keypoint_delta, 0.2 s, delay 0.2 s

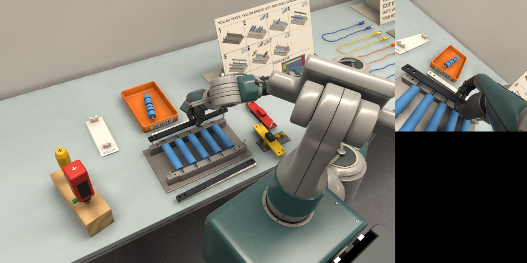R 37 776 726, 0 100 0, -48 0 88, 11, tips 15 34 125, 24 60 125, 6 60 125, -10 43 56, -22 42 51. Base. Camera 865, 4 75 66, 100 -6 0

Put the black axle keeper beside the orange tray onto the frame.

R500511500495501510506501491t501515495i499492497m500493497r500500500l501499501 B500500500
